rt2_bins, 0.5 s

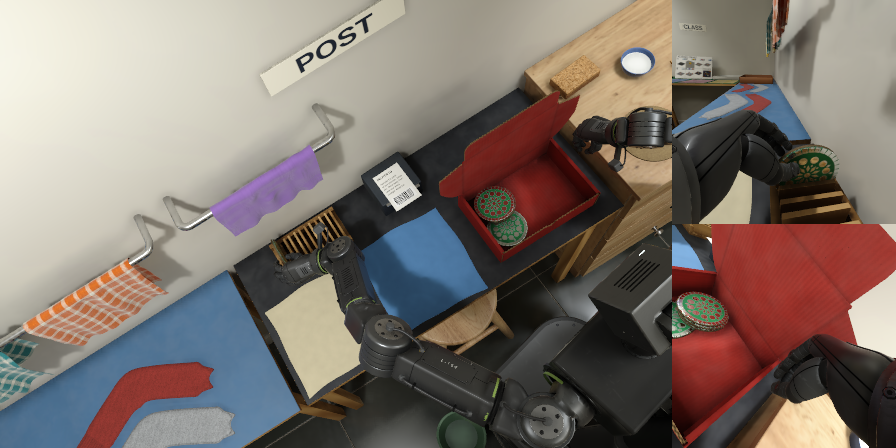R 395 -345 152, 1 0 -100, 100 9 1, 4, tips 13 31 105, 18 47 105, 3 48 106, -11 48 102, -23 50 92. L 742 342 95, 72 11 -68, -3 -98 -19, 18, tips 13 -24 105, 18 -54 105, 3 -55 105, -10 -55 102, -23 -57 91. Base. Camera 138 340 1502, 38 -10 -92, -67 -72 -19

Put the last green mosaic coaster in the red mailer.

0 128 128 128 128 128 128 243 128 128 128 128 128 128 128 128 128 128 128 128 128 128 128 134 127 122 128 128 128 198 128 128 128 128 128 128 128 128 128 128 128 128 128 128 128 128 128 128
